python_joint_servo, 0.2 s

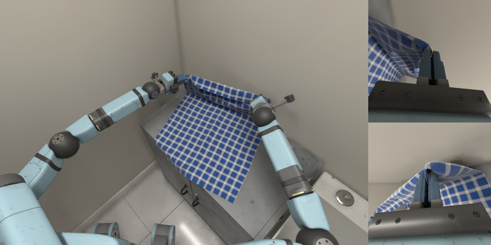R joints 98 82 -93 97 -121 48 83, 653 -651 1086, 80 -21 -56, -55 -62 -56, 3. L joints 89 -21 -92 30 97 -11 82, 808 -312 1082, 60 -77 -22, 12 -19 98, 2. Torso joints 223. Camera 78 -403 1839, 54 9 -84, 4 -100 -8
right.servo_j([1.713, 1.439, -1.622, 1.700, -2.120, 0.838, 1.456])
right.gripper.move(0.003)
left.servo_j([1.552, -0.360, -1.600, 0.526, 1.698, -0.197, 1.432])
left.gripper.move(0.002)
torso.move(0.223)

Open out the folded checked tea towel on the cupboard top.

right.servo_j([1.710, 1.440, -1.623, 1.706, -2.134, 0.844, 1.441])
right.gripper.move(0.004)
left.servo_j([1.551, -0.360, -1.608, 0.526, 1.688, -0.195, 1.430])
left.gripper.move(0.000)
